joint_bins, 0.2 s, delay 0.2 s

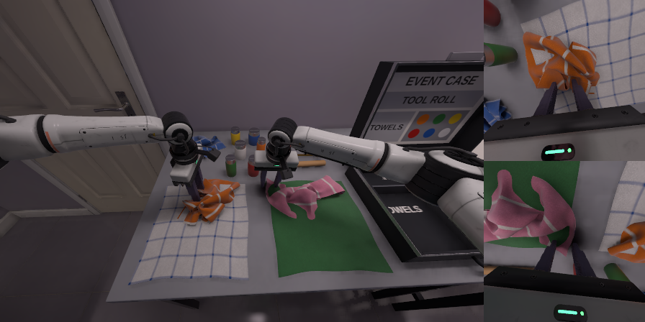R joints 75 25 -85 87 -111 84 -117, 526 -103 875, 14 0 -99, 2 100 0, 40. L joints 93 34 -105 97 -89 77 -34, 468 150 900, 0 0 -100, -99 11 0, 38. Torso joints 397. Base. Head 0 45. Camera 152 0 1368, 71 0 -71, 0 -100 0

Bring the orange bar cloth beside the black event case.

128 129 128 129 128 128 127 40 128 128 128 128 128 128 128 39 128 128 128 128 128 128
